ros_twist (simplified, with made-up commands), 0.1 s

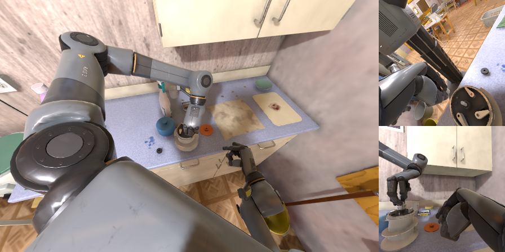R 404 18 140, 26 79 -55, 82 13 56, 0, tips 24 44 80, 23 47 124, 6 44 75, -13 40 67. L 389 193 169, 0 1 -100, 96 29 0, 4, tips 17 -36 123, 24 -57 125, 6 -55 125, -14 -43 56. Base. Head 30 54. Camera 114 37 645, 51 29 -81, 50 -87 0

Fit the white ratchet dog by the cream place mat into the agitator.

right_twist: {linear: {x: 0.000, y: 0.000, z: 0.000}, angular: {x: 0.00, y: 0.00, z: 0.00}}
right_gripper: {position: 0.000}
right_thumb: {thumb_x: 0.000, thumb_y: 0.000, thumb_z: 0.000}
right_index: {index_x: 0.000, index_y: 0.000, index_z: 0.000}
right_middle: {middle_x: 0.000, middle_y: 0.000, middle_z: 0.000}
right_ring: {ring_x: 0.000, ring_y: 0.000, ring_z: 0.000}
left_twist: {linear: {x: 0.006, y: 0.010, z: -0.020}, angular: {x: 0.00, y: 0.00, z: 0.00}}
left_gripper: {position: 0.000}
left_thumb: {thumb_x: 0.000, thumb_y: 0.000, thumb_z: 0.000}
left_index: {index_x: 0.000, index_y: 0.000, index_z: 0.000}
left_middle: {middle_x: 0.000, middle_y: 0.000, middle_z: 0.000}
left_ring: {ring_x: 0.000, ring_y: 0.000, ring_z: 0.000}
cmd_vel: {linear: {x: 0.000, y: 0.000}, angular: {z: 0.00}}
head: {pan: 0.00, tilt: 0.00}
